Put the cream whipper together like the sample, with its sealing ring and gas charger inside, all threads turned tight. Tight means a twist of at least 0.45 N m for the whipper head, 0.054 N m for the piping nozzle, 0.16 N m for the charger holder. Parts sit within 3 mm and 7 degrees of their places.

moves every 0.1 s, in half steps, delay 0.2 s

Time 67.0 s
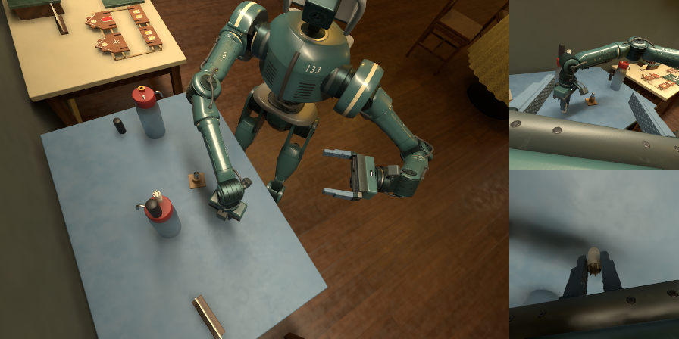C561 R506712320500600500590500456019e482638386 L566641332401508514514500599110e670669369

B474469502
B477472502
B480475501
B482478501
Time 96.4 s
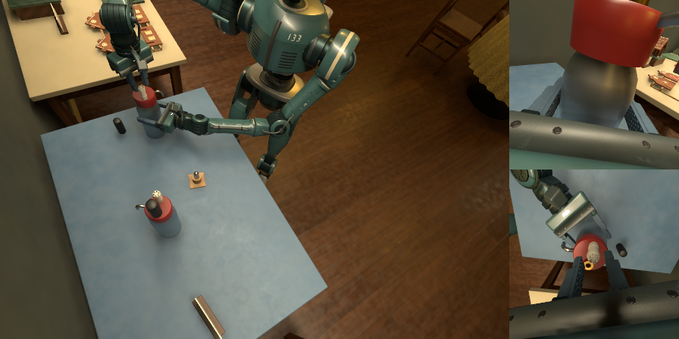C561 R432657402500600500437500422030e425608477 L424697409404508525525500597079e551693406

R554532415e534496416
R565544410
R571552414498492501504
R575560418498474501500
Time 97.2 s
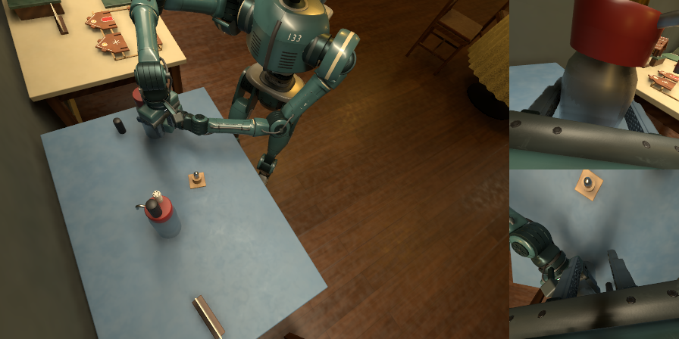C561 R456672370500600501454501411040e441613443 L424697409404508525525500597079e551693406

R565582453498448501500
R550580466500476500500
R531568481
R513546491
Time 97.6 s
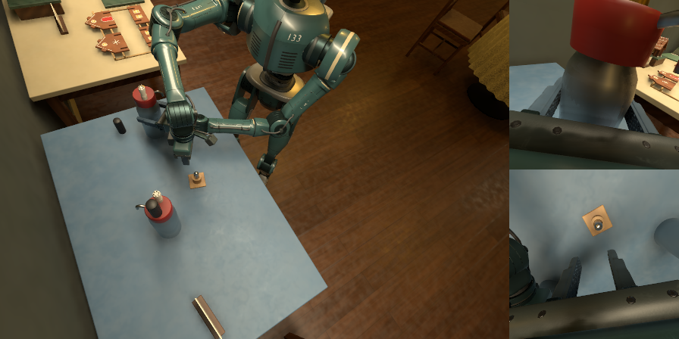C561 R473689357500600500504500400040e453624429 L424697409404508525525500597079e551693406

R503526497
R500510500
hold
hold
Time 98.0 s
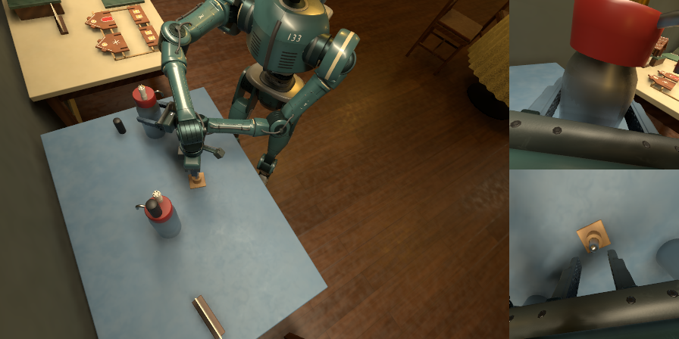C561 R477700354500600501506501400040e457631426 L424697409404508525525500597079e551693406

hold
R500502500500490500500
R500508500500476500500
R500514500500456500500
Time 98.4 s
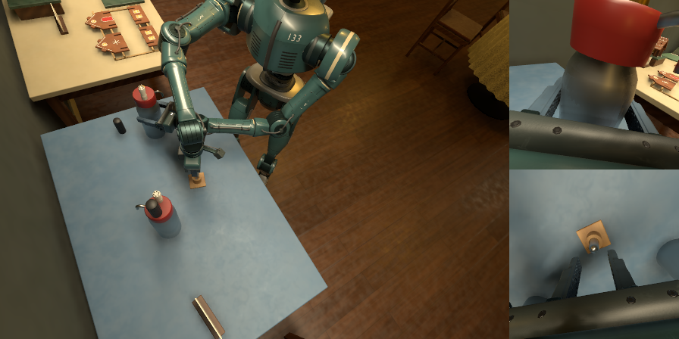C561 R477701355500600500506500400040e457631426 L424697409404508525525500597079e551693406

R503520500500438500500
R503528500500422500500
R503534500500412500500
R502542499500418500500
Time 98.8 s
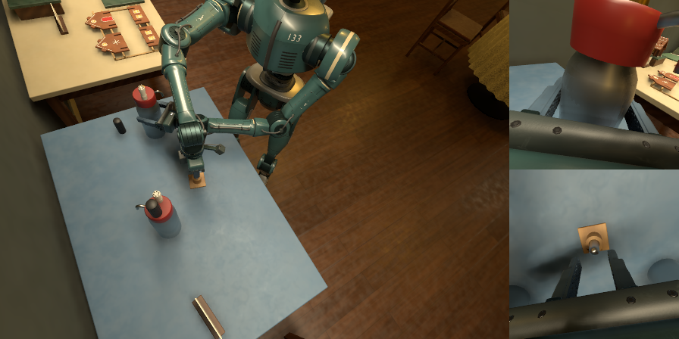C561 R477704355500600500537500407040e457633425 L424697409404508525525500597079e551693406

R500546500500434500500
R500538500498462501500
R498524501498488501460
R500512500499498498500
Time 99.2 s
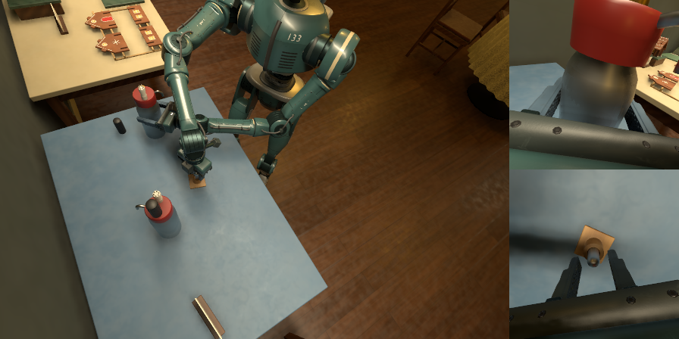C561 R478712354500600501582500443040e458639425 L424697409404508525525500597079e551693406

R500504500
hold
hold
hold
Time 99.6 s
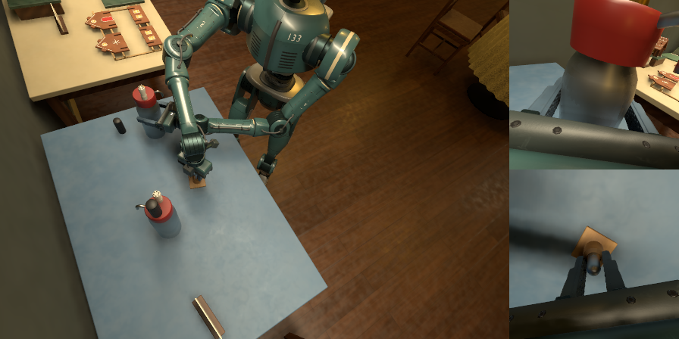C561 R478716354500600500586500448025e458641425 L424697409404508525525500597079e551693406

hold
hold
R500486500
R498470501
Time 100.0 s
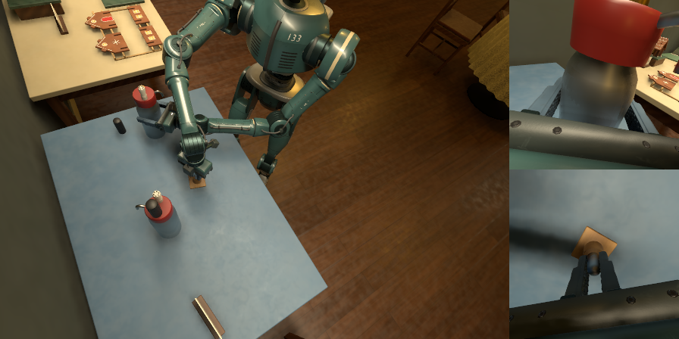C561 R478716354500600500585500448016e458641425 L424697409404508525525500597079e551693406

R498446501
R497422503
R486400514
R471390527e465428530
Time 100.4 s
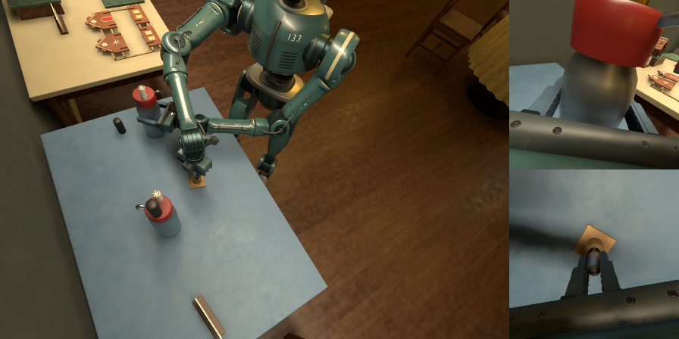C561 R478709355500600500585500448016e457637426 L424697409404508525525500597079e551693406

R458390541502488499500e455432543 L500500500499500498500
R449396551502474499500
R443404559500464500500
R441408563501456502500
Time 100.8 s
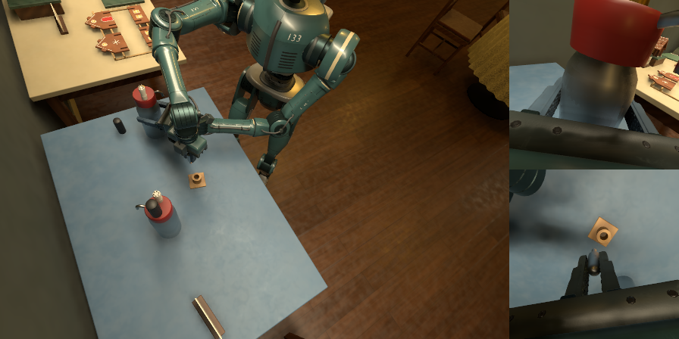C561 R472686360500600499587500451016e449623432 L424697409404508525525500597079e551693406

R439414567503448500500
R436418570502442499500
R434422574500438500500
R436424576501438502500
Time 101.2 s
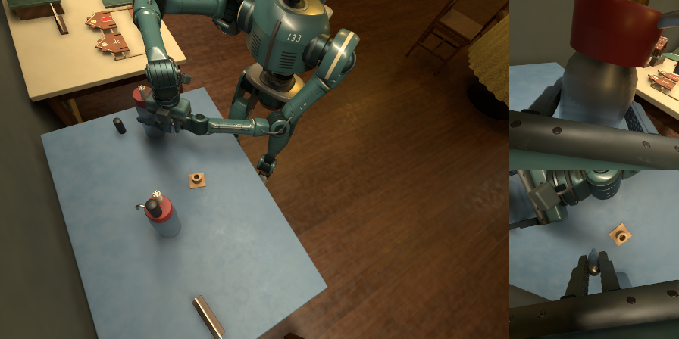C561 R461668372500600500597500476016e438614446 L424697409404508525525500597079e551693406

R434426577501440502500
R434432580502442499500
R435448581502446499500
R441466579501454502500e479500571
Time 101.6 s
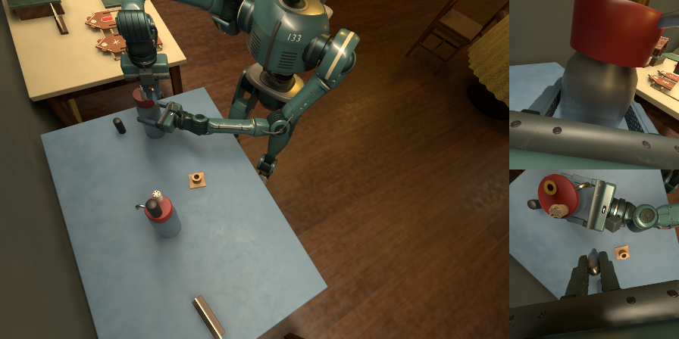C561 R444649390500600499596501528016e430610463 L424697409404509525525500597079e551693405

R452496564501466502500
R465524548500474500500
R478554532502478499500
R488568520500482500500
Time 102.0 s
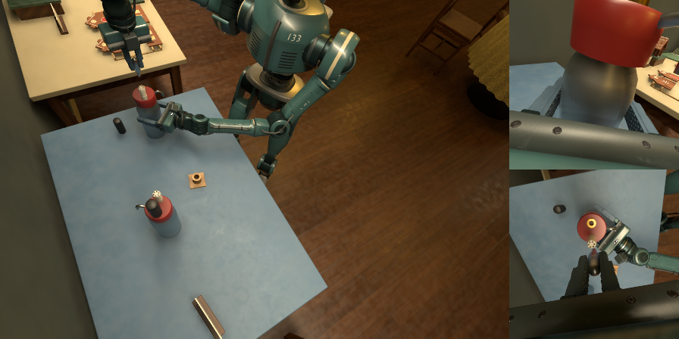C561 R432641407500600500581500559016e424611478 L424697409404509525525500597079e551693405

R495558510501490502500
R498536501
R500516500
hold
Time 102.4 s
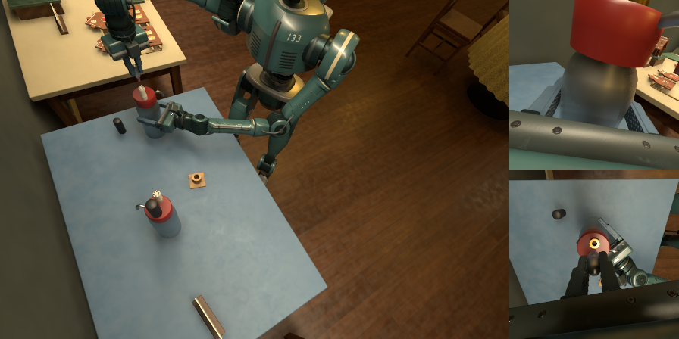C561 R428654412500600500573500569016e421617484 L424697409404509525525500597079e551693405

R500500500
hold
hold
hold
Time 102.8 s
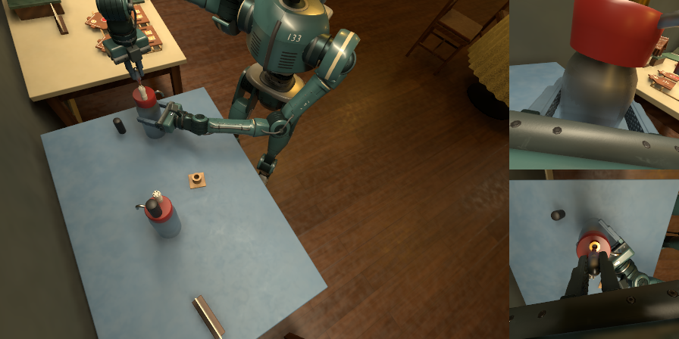C561 R428656412500600500573500569016e421618485 L424697409404509525525500597079e551693405

R501508502
R503518503
R501520502
R500518500
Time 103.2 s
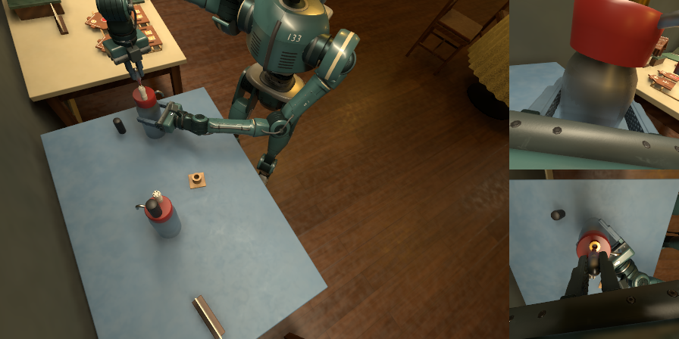C561 R428657412500600500573500569016e421618485 L424697409404509525525500597079e551693405

R500516500
R501514502
R500512500
R500510500
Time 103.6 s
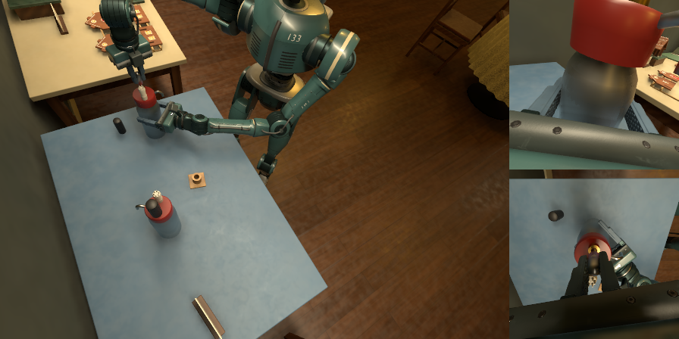C561 R428661412500600500573500569016e421620485 L424697409404509525525500597079e551693405

R500506500
hold
hold
R500500500499500498513
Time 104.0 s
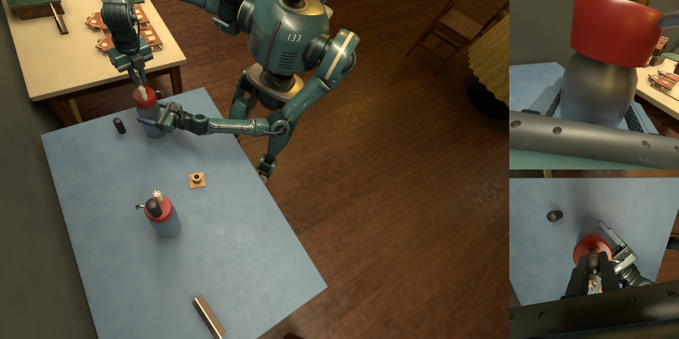C561 R428663412500600500573500569016e420621486 L424697409404509525525500597079e551693405

hold
R501500502500500500500
hold
R500496500
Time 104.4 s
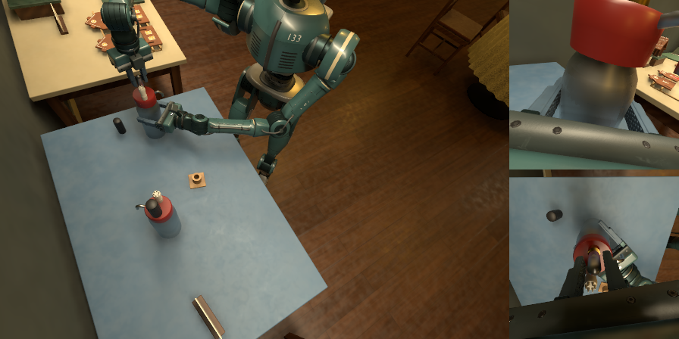C561 R428663412500600500573500569029e420621486 L424697409404509525525500597079e551693405

R498486501
R500472500
R500458500e506476495
R497456503
